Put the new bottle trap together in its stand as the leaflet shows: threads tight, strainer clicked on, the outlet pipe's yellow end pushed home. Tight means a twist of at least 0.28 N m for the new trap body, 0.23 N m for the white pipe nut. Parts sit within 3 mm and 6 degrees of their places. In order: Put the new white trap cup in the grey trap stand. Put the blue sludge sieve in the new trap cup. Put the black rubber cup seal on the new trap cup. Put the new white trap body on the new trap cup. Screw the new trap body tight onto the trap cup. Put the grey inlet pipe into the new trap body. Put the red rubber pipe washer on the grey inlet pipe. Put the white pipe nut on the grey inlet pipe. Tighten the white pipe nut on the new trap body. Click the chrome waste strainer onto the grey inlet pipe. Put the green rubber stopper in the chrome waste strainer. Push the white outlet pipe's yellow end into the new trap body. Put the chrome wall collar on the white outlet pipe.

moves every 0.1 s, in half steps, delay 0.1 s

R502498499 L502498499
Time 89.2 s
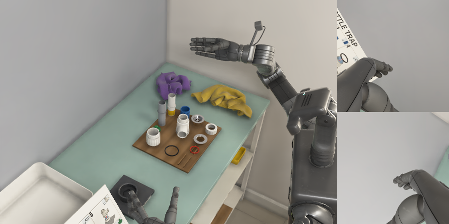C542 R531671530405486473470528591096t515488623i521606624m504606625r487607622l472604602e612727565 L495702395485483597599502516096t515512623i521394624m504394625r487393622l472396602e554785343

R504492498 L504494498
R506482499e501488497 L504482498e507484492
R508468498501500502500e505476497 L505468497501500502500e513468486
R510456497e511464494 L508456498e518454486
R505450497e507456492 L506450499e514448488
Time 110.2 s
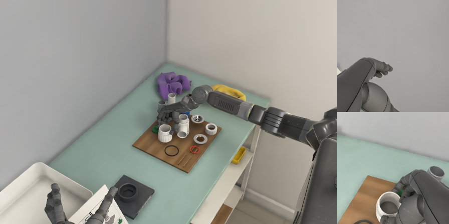C542 R502768524473589462418500557028t515516624i515576626m506543572r490540565l479539558e602724489 L461656362502483599600501498096t515512623i521394624m504394625r487393622l472396602e518733292

Rt501522496i502479495m500500497r500500497
Rm500500497r500500497l501500497
Rm500500497r500500497
Rm500500497r500500497l500500498
R500496500m500500497r500500497l500500498
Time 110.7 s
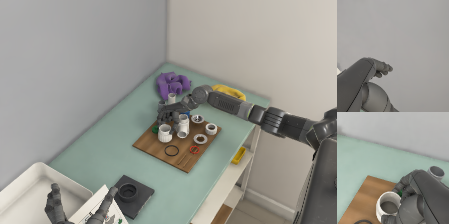C542 R502768524473589462418500557028t515517624i515575625m506543568r491540560l479539554e602724489 L461656362502483599600501498096t515512623i521394624m504394625r487393622l472396602e518733292

R500490500
R501482498m500500497r499501498l500501498
R500470493
R496460484500498500500
R485458463500494500500m500501499r500501499l500501499
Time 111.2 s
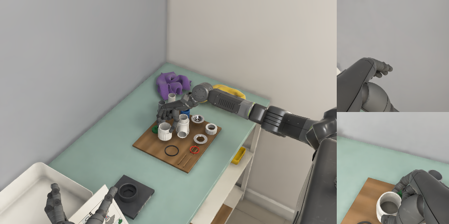C542 R502763523474589462418500557028t515517624i515575625m506544564r490540557l479540552e602723489 L461656362502483599600502498096t515512623i521394624m504394625r487393622l472396602e518733292

R476462443500492500500
R464472420500490500500
R457482406500488500500m500501499r500502499l500501500
R453486396500486500500
R454488395500484500500e470506484
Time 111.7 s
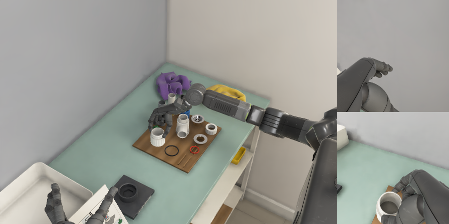C542 R492757503477589460413500549028t515517624i515575625m506545562r490543556l478542551e599724487 L461656362502483599600501498096t515512623i521394624m504394625r487393622l472396602e518733292

R454486395499484502500
R456488396499486502500
R453488396500486500500
R453486396500486500500
R453486397500486500500
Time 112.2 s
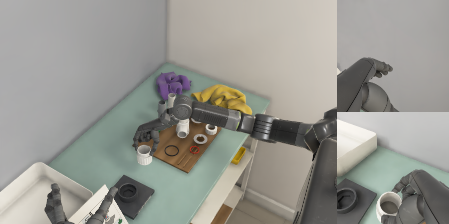C542 R480755477483589457407500538028t515517624i515575625m506545562r490543556l478542551e588726481 L461656362502483599600501498096t515512623i521394624m504394625r487393622l472396602e518733292

R456488396500486500500
R457492401500486500500
R463500414500488500500
R472508434500490500500
R482516456
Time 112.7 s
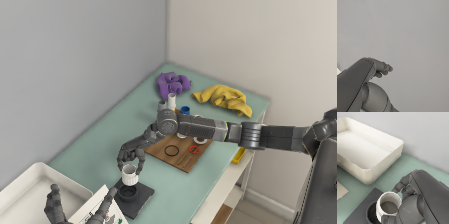C542 R469755453488589456404501527028t515517624i515575625m506545562r490543556l478542551e577727472 L461656362502483599600501498096t515512623i521394624m504394625r487393622l472396602e518733292

R492518479499498502500
R500514493
hold
hold
R502498501
